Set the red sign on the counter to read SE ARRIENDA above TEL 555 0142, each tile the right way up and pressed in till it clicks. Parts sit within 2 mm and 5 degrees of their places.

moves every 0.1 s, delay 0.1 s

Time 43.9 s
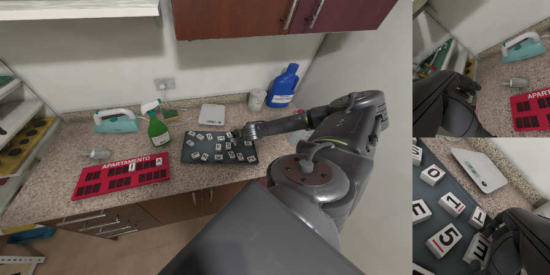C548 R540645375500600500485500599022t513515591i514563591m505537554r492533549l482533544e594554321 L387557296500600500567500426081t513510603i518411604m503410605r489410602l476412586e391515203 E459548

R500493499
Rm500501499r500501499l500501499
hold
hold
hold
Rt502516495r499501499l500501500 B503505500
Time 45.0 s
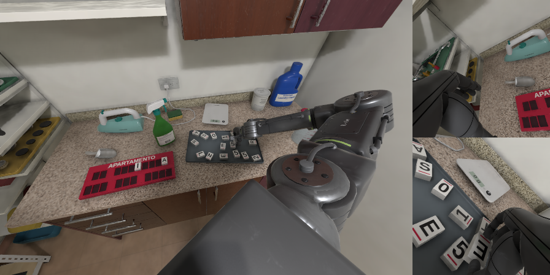C548 R538643374499600500485500599023t514515591i514563591m505538553r491535547l482535543e593553319 L386557296500600500567500426081t513510603i518411604m503410605r489410602l476412586e389515202 E459548

B531557500
B533559500
B533559500
B532557500
B529553501
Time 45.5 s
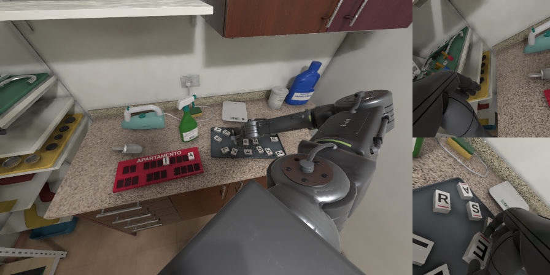C548 R540643375500600500485500599023t514515591i514563591m505538553r491535547l482535543e596553320 L387557296500600500567500426081t513510603i518411604m503410605r489410602l476412586e391515203 E459548

B526546501
B521537500
B515528500
B509517500
hold
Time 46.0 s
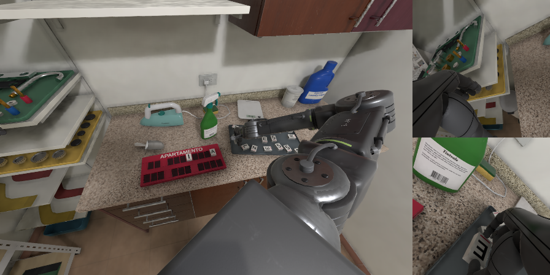C548 R541642375500600501485500599023t514515591i514563591m505538553r491535547l482535543e598553320 L388558296501600500567499426081t513510603i518411604m503410605r489410602l476412586e393515203 E459548

hold
hold
hold
hold
hold
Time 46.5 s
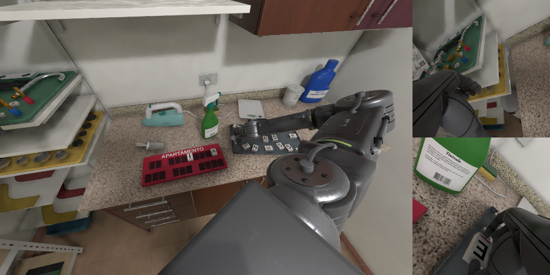C548 R540643375500600500485500599023t514515591i514563591m505538553r491535547l482535543e595553319 L387557296500600500567500426081t513510603i518411604m503410605r489410602l476412586e390515203 E459548

hold
hold
hold
R496498495500495500500
R489497490500489500500
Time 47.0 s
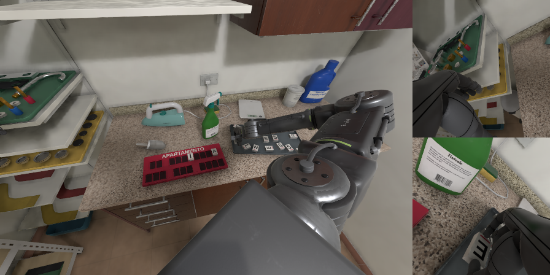C548 R540643375500600500485500599023t514515591i514563591m505538553r491535547l482535543e596553320 L387557296500600500567500426081t513510603i518411604m503410605r489410602l476412586e391515203 E459548

R481496483500480500500
R474497477500473500500
R469498473500467500500t500516495r500501500
R466499471500464500500
R464500471500462500500
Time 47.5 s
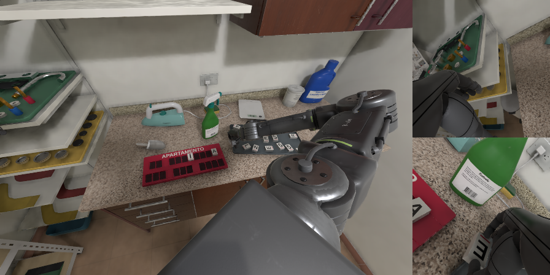C548 R532642368500600500458500591023t514515591i514563591m505538553r491535547l482535543e596553319 L387558296500600500567500426081t513510603i518411604m503410605r489410602l476412586e391515203 E459548

R463500471500461501500
R462500472500461501500
R462499473500461501500
R461499473500461500500
R460499474500461500500
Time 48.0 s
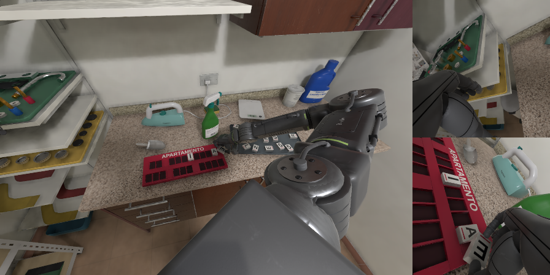C548 R517642356500600500416500554023t513515591i513563591m505538553r491536547l482535543e593554322 L387558296500600500567500426081t513510603i518411604m503410605r489410602l476412586e391515203 E459548

R460499474500461500500
R459499475500461501500
R459498476500461501500
R459499477500461500500
R458498478500460500500e463517524
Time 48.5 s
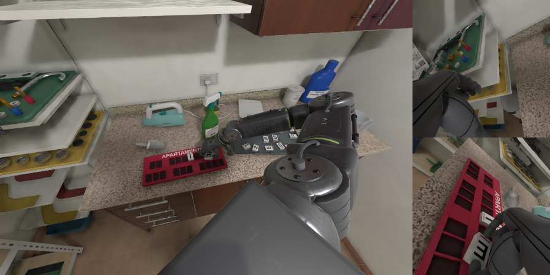C548 R500642346500600500400500501023t513515591i513563591m505538553r491536547l482535543e585560330 L387557296500600500567500426081t513510603i518411604m503410605r489410602l476412586e391515203 E459548

R458499478500460500500e456517525
R458499479500461500500
R458499480500461500500
R457498481500461500500
R456498482500461501500
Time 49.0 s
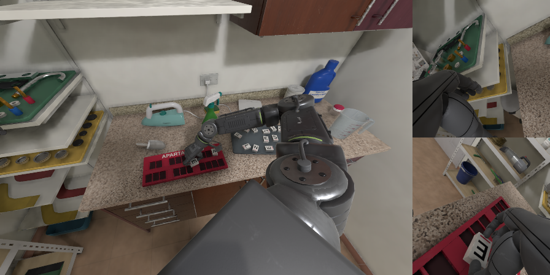C548 R483642337500600500415501447023t513515591i513563591m505538553r491536547l482535543e567568339 L387558296500600500567500426081t513510603i518411604m503410605r489410602l476412586e392515203 E459548

R456499483500461501500
R456499483500462500500
R455499484500462500500
R455499484501462500500e424507500
R454500485501461500500e418496496
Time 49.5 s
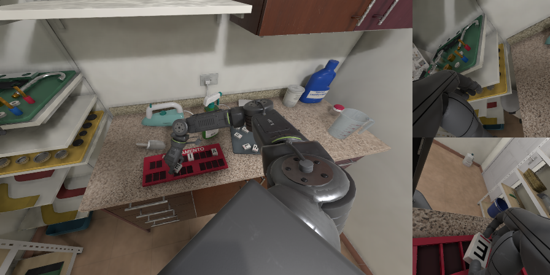C548 R464642330500600500457500410023t513515591i513563591m505538553r491536547l482535543e541575344 L388557296500600500567500426081t513510603i518411604m503410605r489410602l476412586e392515203 E459548

R455502486501462500500e416489490
R459505488500465500500e420487484
R464507491500470500500e429490478
R474507493501477500500e445493479
R482505496501484501500e461495482
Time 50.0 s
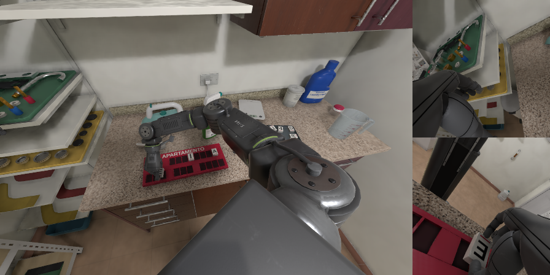C548 R446644325501600499509499400023t513515591i513563591m505538553r491536547l482535543e509572339 L388558296500600500567500426081t513510603i518411604m503410605r489410602l476412586e392514203 E459548

R491503497
R497501499
hold
hold
hold
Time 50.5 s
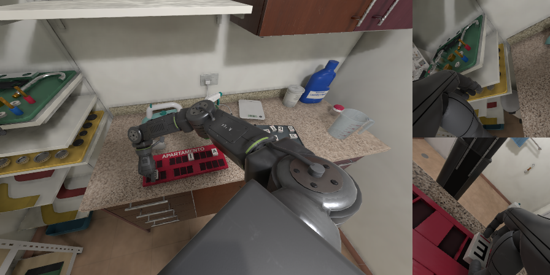C548 R441645324500600500523500403023t513515591i513563591m505538553r491536547l482535543e499571334 L388558296500600500567500426081t513510603i518411604m503410605r489410602l476412586e392515203 E459548

hold
hold
R502499500
R503499500
hold
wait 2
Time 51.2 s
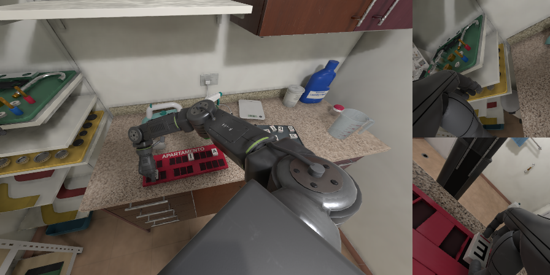C548 R442645324500600500523500403023t513515591i513563591m505538553r491536547l482535543e500571335 L388558296500600500567500426081t513510603i518411604m503410605r489410602l476412586e392515203 E459548

R502504499
R501507499500499500500e493502496
R501510499e492502494
R501508499e491500495
R501508499e493501495
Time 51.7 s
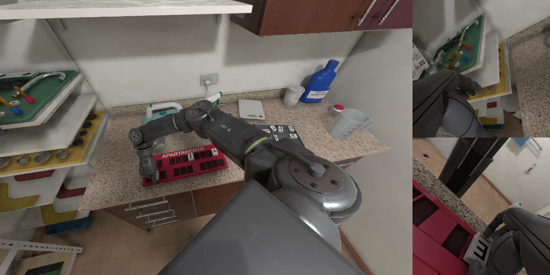C548 R442648324500600500524500403023t513515591i513563591m505538553r491536547l482535543e498572334 L388557296500600500567500426081t513510603i518411604m503410605r489410602l476412586e392515203 E459548

R502508499e493502496 L501500499
R502508499e493502496
R502507499e494502496
R502506500
R502506499
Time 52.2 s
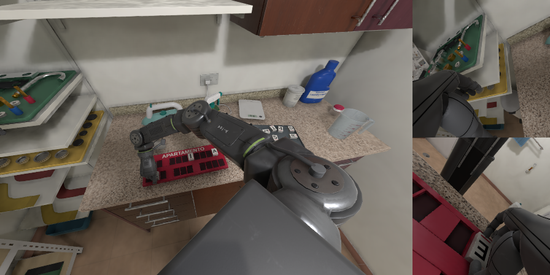C548 R441650324500600500524500403023t513515590i514563591m505538553r491536547l482535543e496571333 L388557296500600500567500426081t513510603i518411604m503410605r489410602l476412586e392515203 E459548

hold
hold
R502502499t501508498i501492498
R502498499t500500501i500499500
Rt500499500i500501500
R502497499t499498500i500502500
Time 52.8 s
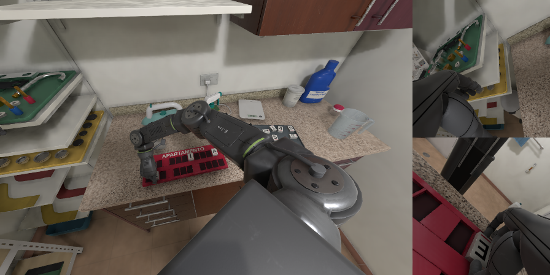C548 R441650324500600500524500403023t513515590i514564591m505538553r491536547l482535543e496571333 L387558296500600500567500426081t513510603i518411604m503410605r489410602l476412586e392515203 E459548

Rt499498500i500502500
R502496499t499497500i500502500
R502490499t500495502i499504501m500499504r500500502l500499502
R502483499t501497501m500498506r500499503l501498503
R502479494m500498506r500498506l501498505
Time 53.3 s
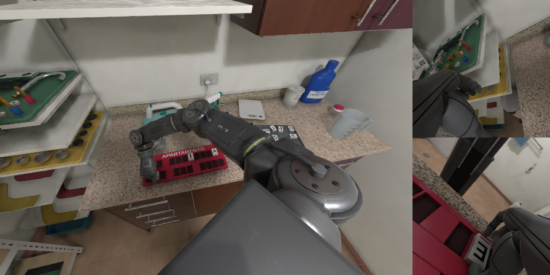C548 R442649324500600500524500403029t512511591i513567591m505538553r491536547l482535543e497570334 L388557296500600500567500426081t513510603i518411604m503410605r489410602l476412586e392515203 E459548

R503479487t501499500i500501500m500500505l500500503
R505482480m500501504r500500503l500500503
R507487475r500500502e504486505
R506492477m500500502r500500502l501499502e502490503
R505496482l500500501
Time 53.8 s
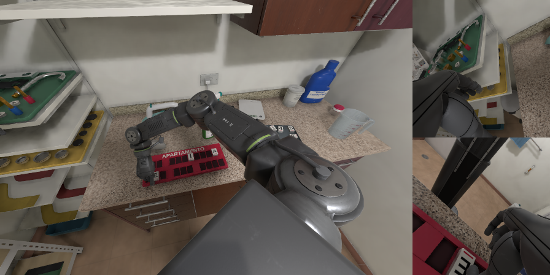C548 R443641319500600500524501403032t513508592i513570592m505537561r492534554l482533548e500564337 L388558296500600500567500426081t513510603i518411604m503410605r489410602l476412586e392515203 E459548

Rl500500501
hold
hold
R501500499
hold
hold
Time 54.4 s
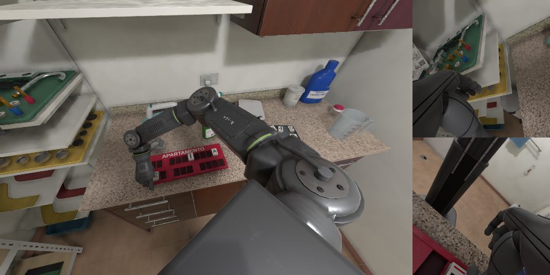C548 R444640314500600500524500403032t513508592i513570592m505536562r492534555l482533550e501562337 L388558296500600500567500426081t513510603i518411604m503410605r489410602l476412586e392515203 E459548

hold
B500499500
B497494500
B492485500
B485474500
B479463499
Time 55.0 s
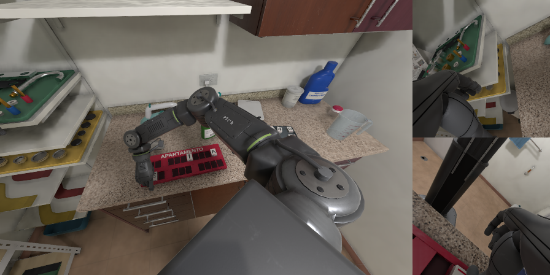C548 R445641314500600500524500403032t513508592i513570592m505536562r492534555l482533550e504562338 L389558296501600500567499426081t513510603i518411604m503410605r489410602l476412586e395514203 E459548

B474454499
B471447498
B468443499
B467441499
B467441499
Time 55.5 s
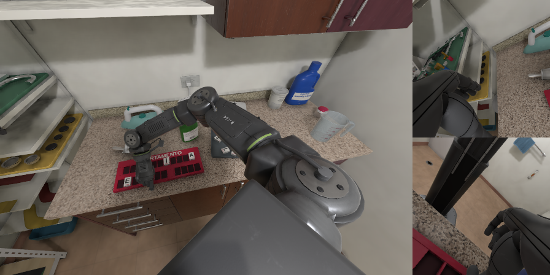C548 R444640314500600500524500403032t513508592i513570592m505536562r492534555l482533550e497562337 L388557296500600500567500426081t513510603i518411604m503410605r489410602l476412586e388514202 E459548

B468443498
B471447498
B475454499
B479463499
B484473499
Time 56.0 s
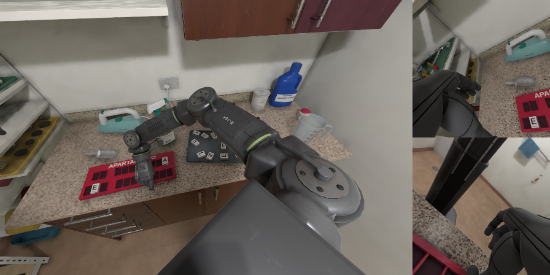C548 R443640314499600500524500403032t513508592i513570592m505536562r492534555l482533550e497563336 L387557296500600500567500426081t513510603i518411604m503410605r489410602l476412586e388515202 E459548

B491484500
hold
hold
hold
hold
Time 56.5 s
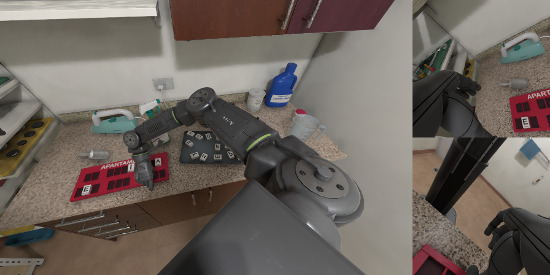C548 R443641314500600500524500403032t513508592i513570592m505536562r492534555l482533550e500563337 L387558296500600500567499426081t513510603i518411604m503410605r489410602l476412586e392515203 E459548

hold
hold
hold
hold
hold
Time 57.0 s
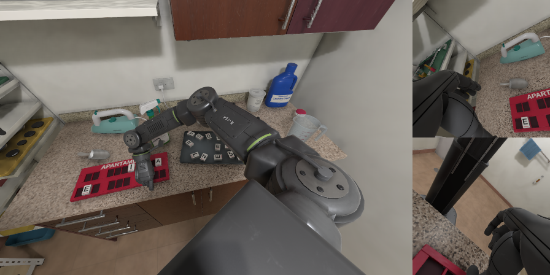C548 R443640314500600500524500403032t513508592i513570592m505536562r492534555l482533550e500563337 L388557296500600500567500426081t513510603i518411604m503410605r489410602l476412586e392515203 E459548

R509502504500505500500
R519504511500511500500
R534503521500520500500
R545502528500527500500e557493521
R555500535500533500500e570490521
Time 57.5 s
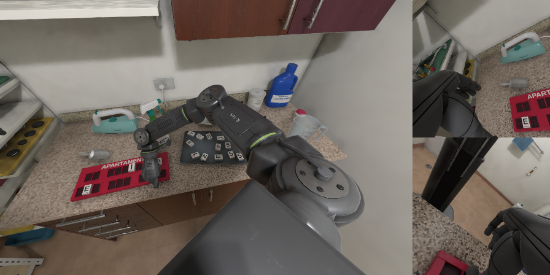C548 R450642319500600500510500400032t513508592i513570592m505536562r492534555l482533550e507562341 L388558296500600500567500426081t513510603i518411604m503410605r489410602l476412586e392515203 E459548

R560500538500536500500e577488516
R562499539500537500500e582491509
R563499539499538500500e582493501
R563499539499538500500e579493494
R563500539499538500500e576497487
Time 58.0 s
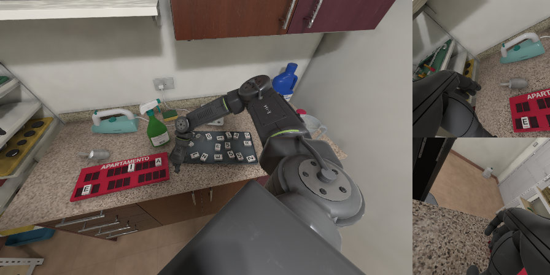C548 R474642335500600500458500409032t513508592i513570592m505536562r492534555l482533550e540558347 L388558296500600500567500426081t513510603i518411604m503410605r489410602l476412586e392515202 E459548

R562500539500538500500e574501480
R562500539500539499500
R562502539500539499500
R563505539500538499500
R562507540501538500500
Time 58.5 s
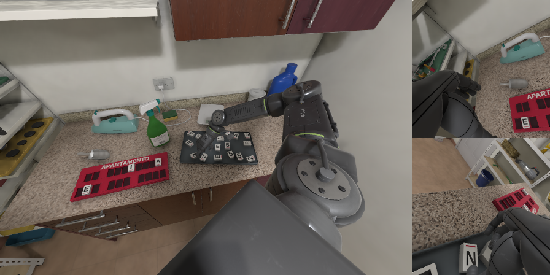C548 R500642352500600499416499446032t513508592i513570592m505536562r492534555l482533550e570558339 L387558296500600500567500426081t513510603i518411604m503410605r489410602l476412586e391515203 E459548

R561508539501537500500
R556509536501535500500
R549510530500530499500
R536510523500523499500
R525509515500515499500
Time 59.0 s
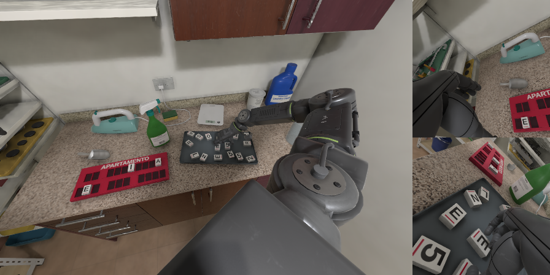C548 R524646368500600500400500494032t513508592i513570592m505536562r492534555l482533550e586558329 L387558296500600500567500426081t513510603i518411604m503410605r489410602l476412586e391515203 E459548

R513506508501508500500
R506502502
hold
hold
hold
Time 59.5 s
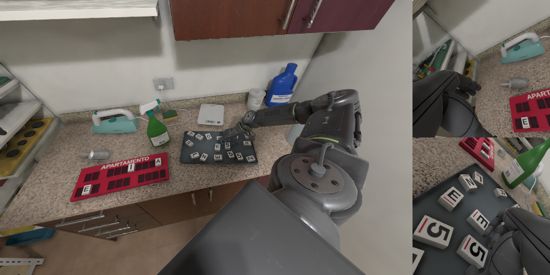C548 R529648372500600500400500504032t513508592i513570592m505536562r492534555l482533550e587558328 L387558296500600500567500426081t513510603i518411604m503410605r489410602l476412586e391515203 E459548

hold
hold
hold
R498499498
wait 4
R500500498t500505499i500495500
R500501498500501499500
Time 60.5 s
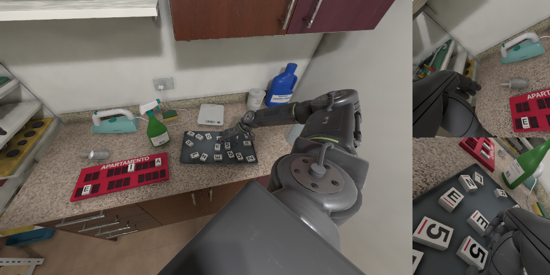C548 R528648371500600500400500504032t513508592i513570592m505536562r492534555l482533550e587558328 L387558296500600500567500426081t513510603i518411604m503410605r489410602l476412586e391515203 E459548

R500505498
R500507498t501505500i501495500
R500509498500500500500t501504500i501495500
R500507499i501495500
R499504499t500502500i500495500
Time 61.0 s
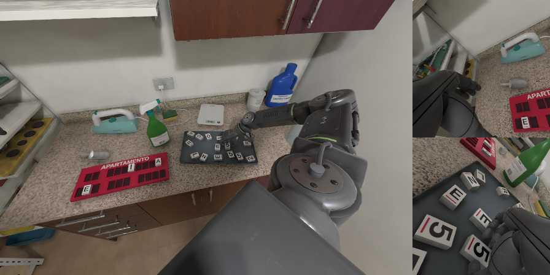C548 R528651371500600500400500505021t513515591i514562592m505536562r492534555l482533550e586558329 L387558296500600500567500426081t513510603i518411604m503410605r489410602l476412586e391515203 E459548

Ri500495500
R500500498t500502500i500495500
Rt501504500i501495500
Rt501504500i501494500
R500499499t500502499i500497499
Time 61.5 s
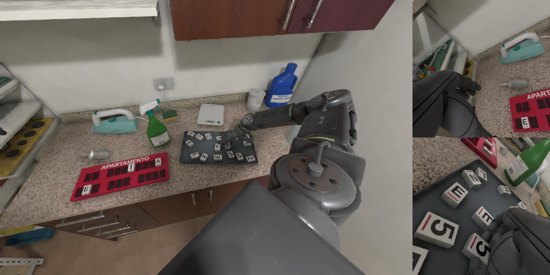C548 R528652371500600500400500504015t514519591i514555592m505536562r492534555l482533550e585559329 L387558296500600500567500426081t513510603i518411604m503410605r489410602l476412586e391515203 E459548

Rt500505498i501495497m500500498r500500498l501500499
Rt500508497i501492495m500500497l501500498
Rr500500497
Rt500509497i502489495m500500497l501500498
Rm500500497r500500498l500500498
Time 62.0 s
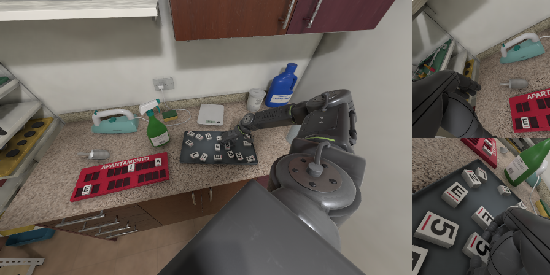C548 R528652371500600500400500504013t514520591i514555592m505537560r492534553l482533548e585559329 L387558296500600500567500426081t513510603i518411604m503410605r489410602l476412586e391515203 E459548

Rr500500498l500500498
R500495499m500500497r500500498l500500498
R500486499
R495480496m500500498r500500498l500501498
R486477492500499500500m500500498r500501498
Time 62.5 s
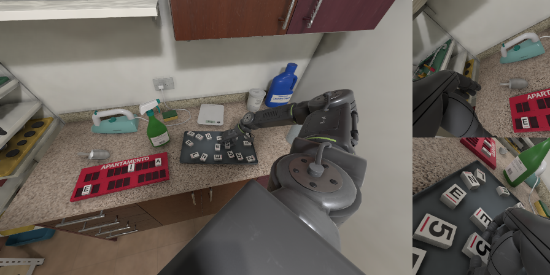C548 R528650371500600500400500504013t514520591i514555592m505537555r492534550l482533545e586558329 L387558296500600500567500426081t513510603i518411604m503410605r489410602l476412586e391515203 E459548

R472479487500498500500
R457483481500497500500
R443488476500497500500m500501499r500501499l500501499
R434493472500496500500
R430496470500496501500e467502525
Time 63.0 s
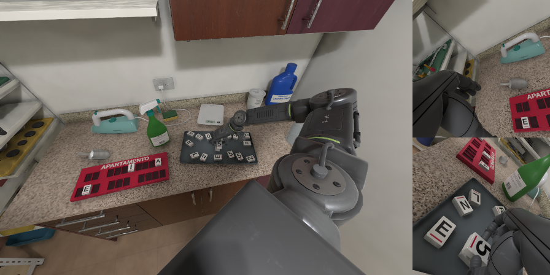C548 R513643365501600500400501501013t514520591i514555592m505537553r492535548l482535543e586557329 L387558296500600500567500426081t513510603i518411604m503410605r489410602l476412586e391515203 E459548

R429498469500496501500e459499528
R429498468500496501500
R429498468500495500500
R428499468500495500500
R428499468500496501500
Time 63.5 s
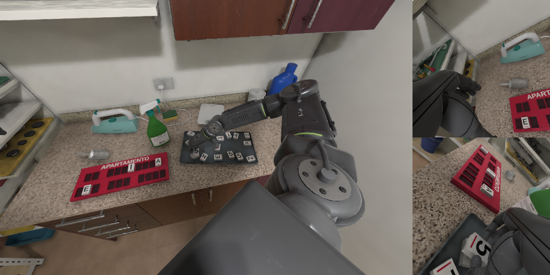C548 R483642352501600500400501495013t514520591i514555592m505538553r492535548l482535543e569557340 L387558296500600500567500426081t513510603i518411604m503410605r489410602l476412586e391515203 E459548

R428499468500496501500e435503517
R429499468500496501500e434505512
R429499469500496501500e431507507
R429499469500496500500e430509502
R429499469500496500500e431508497
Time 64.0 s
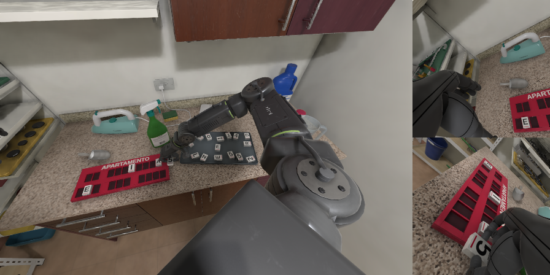C548 R453643339500600500401500488013t514520591i514555592m505538553r492535548l482535543e542560347 L388558296500600500567500426081t513510603i518411604m503410605r489410602l476412586e392515203 E459548

R429499469500496501500e429510491
R429499470501496501500e431509486
R429499469500496501500
R429500469500496501500
R429501470500496501500
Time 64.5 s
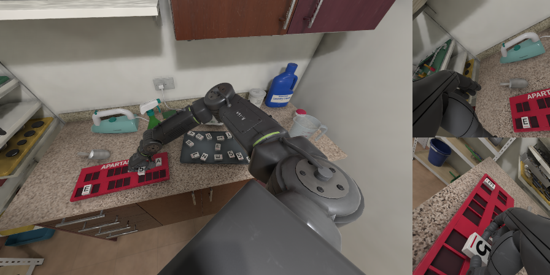C548 R423642326501600500402501481013t514520591i514555592m505538553r492535548l482535543e513562343 L388557296500600500567500426081t513510603i518411604m503410605r489410602l476412586e392514203 E459548

R433503472500497501500
R440506475500497501500
R453507479500498501500
R467507485500498501500
R481506491
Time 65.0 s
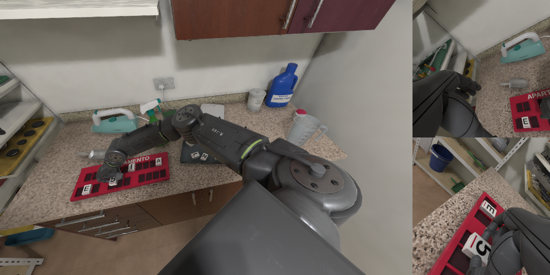C548 R398644315501600500403500476013t514520591i514555592m505538553r492535548l482535543e490571328 L388557296500600500567500426081t513510603i518411604m503410605r489410602l476412586e392514203 E459548

hold
hold
hold
hold
hold
hold
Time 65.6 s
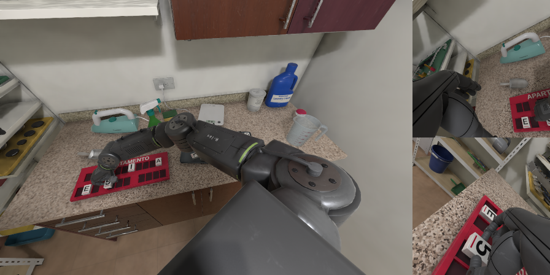C548 R394646313500600500403500476013t514520591i514555592m505538553r492535548l482535543e485574323 L388557296500600500567500426081t513510603i518411604m503410605r489410602l476412586e392514203 E459548

hold
Re497497498
R503498501
R503498501
hold
hold
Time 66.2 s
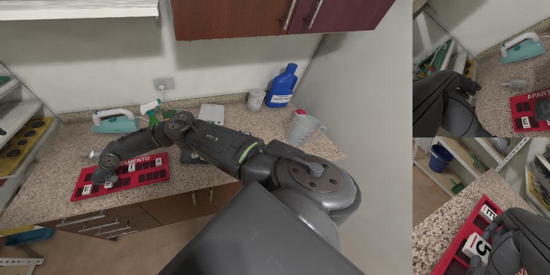C548 R394646314500600500403500476013t514520591i514555592m505538553r492535548l482535543e485573323 L388558296500600500567500426081t513510603i518411604m503410605r489410602l476412586e392515203 E459548

R503500499
R503503499500499500500
R503507499501498500500
R503508499
R502508499500498500500
R502507499500499500500
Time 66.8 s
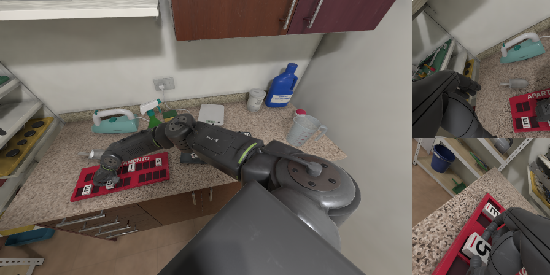C548 R394648314500600500403500474013t514520591i514555592m505538553r492535548l482535543e485575322 L388558296500600500567500426081t513510603i518411604m503410605r489410602l476412586e392515203 E459548

R502507499
R502505499
hold
hold
hold
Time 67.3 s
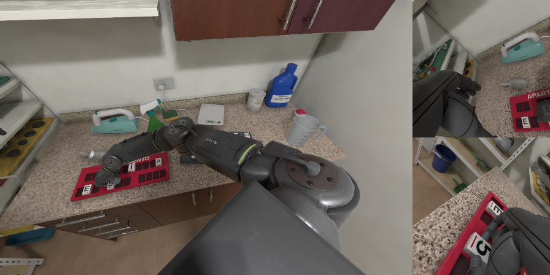C548 R394650314500600500404500473013t514521591i514555592m505538553r492535548l482535543e484577321 L388558296500600500567500426081t513510603i518411604m503410605r489410602l476412586e392515203 E459548

R502500500t500506498i502492497r500501499
R502499500t500502499i501497499r500500499
Rt500499500i500501500r500499500
R502498499r500500501
R502497499t499497500i499502500
R502496499t499497500i499502500
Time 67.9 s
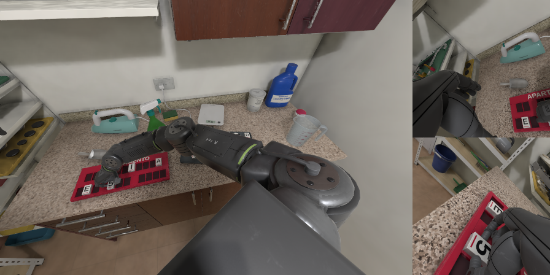C548 R394650314500600500404500473015t514520591i515557592m505538553r492535547l482535543e485577321 L388558296500600500567500426081t513510603i518411604m503410605r489410602l476412586e392515203 E459548

R502489500t499493500i499507499m500500501r500499501l500500501
R503482501t499490500i499511499m500499505r500500503l500500502
R511478503i499510500m500500505r500500503l500499502
R523479507500501500500t500496500m500500505r500499503l501498505
R540484513500502500500m500500505r500500502
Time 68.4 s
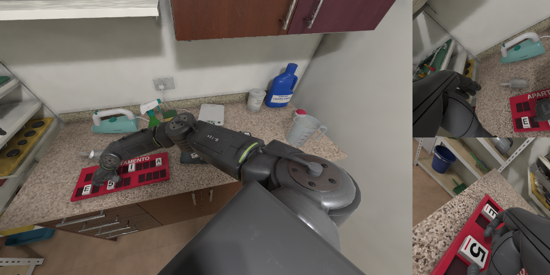C548 R395646314500600500404500473030t513509591i513567592m505537557r492535550l482535545e486574324 L388558296500600500567500426081t513510603i518411604m503410605r489410602l476412586e392515203 E459548

R554489519500503500500l500500503e542477537
R565495523499503500500r500500502l500500502e551478537
R572497525499504500500m500500501
R575499525499504499500
R576500525500504499500r500500501
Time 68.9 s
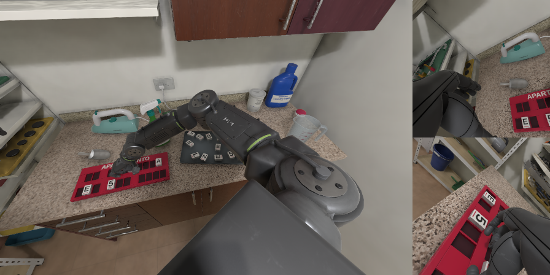C548 R415642322499600501403500477032t513508591i513570592m505537562r492535553l482533550e504564339 L388558296500600500567500426081t513510603i518411604m503410605r489410602l476412586e392515203 E459548

R576500526500503499500
R576500526500503499500r500500501e570490513
R576500526499504499500e570491507
R576500526499504499500r500499501e567489502
R576500526499504499500
